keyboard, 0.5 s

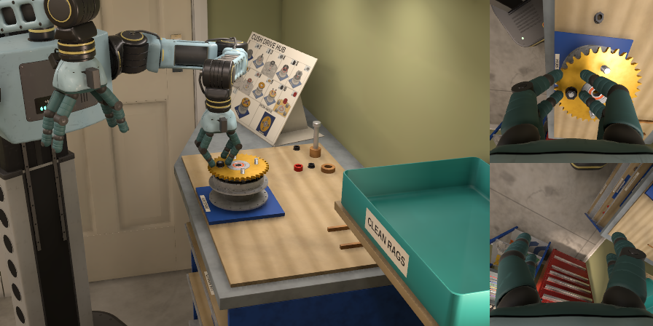R -277 414 1046, 0 100 0, 72 0 69, 112, tips 19 -66 131, 19 66 131, -19 66 131, -19 -66 131. L -65 648 1464, -2 100 6, 95 0 32, 24, tips 19 20 131, 19 -20 131, -19 -21 131, -19 20 131. Base. Camera 785, 0 41 91, 100 0 0

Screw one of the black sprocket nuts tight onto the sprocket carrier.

L> a5 s4 q19
